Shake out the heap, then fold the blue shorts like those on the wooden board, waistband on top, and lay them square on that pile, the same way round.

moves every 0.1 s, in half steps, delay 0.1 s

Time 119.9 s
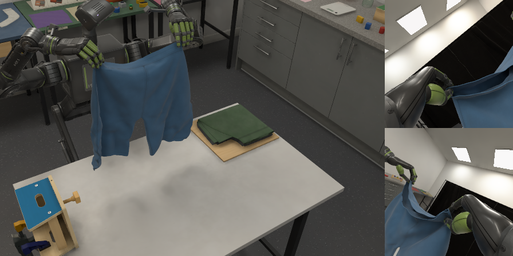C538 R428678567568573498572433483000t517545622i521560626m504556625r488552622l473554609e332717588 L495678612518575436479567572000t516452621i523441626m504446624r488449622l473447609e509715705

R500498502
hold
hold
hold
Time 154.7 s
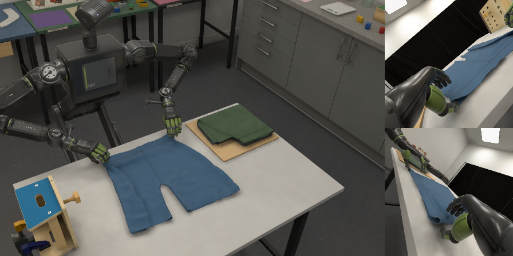C538 R413820600554584493583446489048t515516624i521578625m504578625r488579622l472581609e296768603 L488818648514581443480559578049t515486623i521422625m504422625r488421621l472419609e503770763

R468494505500500504500 L501498518504508500500t500511500
R470490501502500504500t500498500i500502500m500502500r500502500l500502500 L503496518506508502500t500511500i500498500m500498500r500498500l500498500
R482480497502506506500 L506488512508510502500t499509500
R494472492502514510500t500498500i500502500m500502500r500502500 L514478506510512502500t499507500i500498500m500498500r500498500l500498500
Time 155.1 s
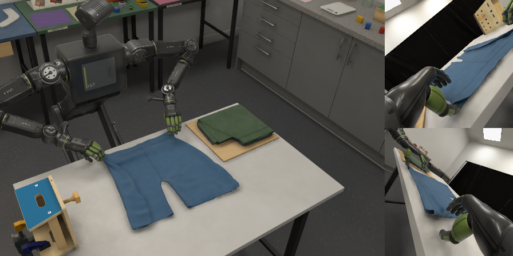C538 R406818601551586493585448487053t515513624i521580625m504581625r488581622l472584609e291762606 L488817652510583446485555582059t516493624i521420625m504419625r488419621l472417609e505762764

R500460488502518510500m500501500r500501500 L522464499512512502500t499503500m500499500r500499500
R502452486502520510500t500498500i500502500m500502500r500502500l500502500 L524456497514512502500i500501500m500501500r500503500l500503500
R505450484502518510500m500501500r500501500 L522452495512512502500t500489501i500505500m500503500r500507500l500507500
R509450484504518510500 L524450491510512502500t500493500i500498500m500498500r500498500l500498500
